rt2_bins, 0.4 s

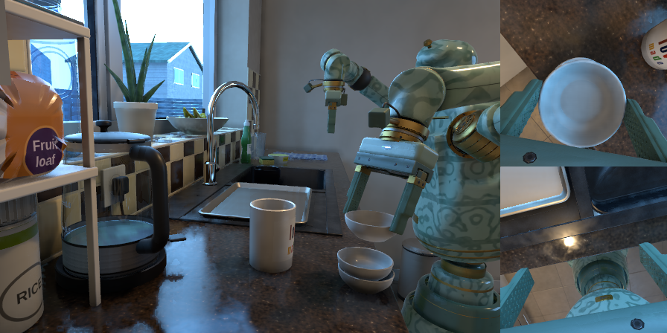R 447 3 218, 0 0 -100, 0 -100 0, 110. L 389 626 111, 28 24 -93, 64 -77 -1, 84. Camera 475 1166 267, 20 -97 -16, -98 -21 3

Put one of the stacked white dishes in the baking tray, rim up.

0 128 128 128 128 128 128 0 141 98 129 128 128 116 84
